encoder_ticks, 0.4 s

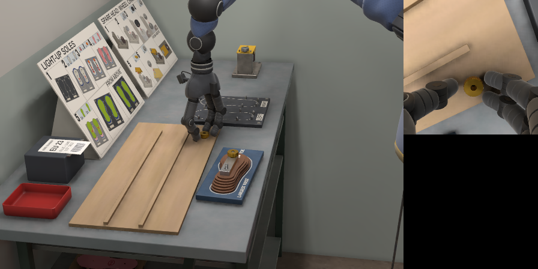R joints 126 61 -132 122 -73 9 -72, 616 -415 31, 0 0 -100, -78 -62 0, 33, tips 0 -28 176, 15 27 178, -15 27 178. Torso joints 596. Camera 870 1295 789, -13 -90 -41, -99 16 -3
3480,2737,551,3439,1215,2146,1231,33,0,-28,176,15,27,178,-15,27,178,596

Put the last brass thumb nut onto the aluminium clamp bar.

3477,2738,550,3438,1218,2143,1231,19,0,-20,174,15,21,177,-15,22,176,596
